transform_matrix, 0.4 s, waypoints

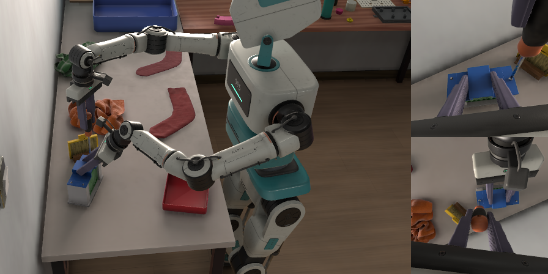R 615 -150 259, 0 -1 -100, 69 73 -1, 31. L 645 -90 118, 59 -30 -75, -45 -89 0, 48. Base. Camera 732 1296 1403, -27 -72 -64, -95 30 7
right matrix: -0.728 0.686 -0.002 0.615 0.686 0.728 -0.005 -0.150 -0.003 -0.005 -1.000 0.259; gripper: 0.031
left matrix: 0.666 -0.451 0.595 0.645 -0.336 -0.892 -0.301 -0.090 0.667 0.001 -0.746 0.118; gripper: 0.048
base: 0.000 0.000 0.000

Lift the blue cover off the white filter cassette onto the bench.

right matrix: 0.106 0.994 0.001 0.615 0.994 -0.106 -0.003 -0.150 -0.003 0.001 -1.000 0.259; gripper: 0.000
left matrix: 0.666 -0.449 0.595 0.645 -0.335 -0.893 -0.300 -0.090 0.666 0.000 -0.746 0.118; gripper: 0.041
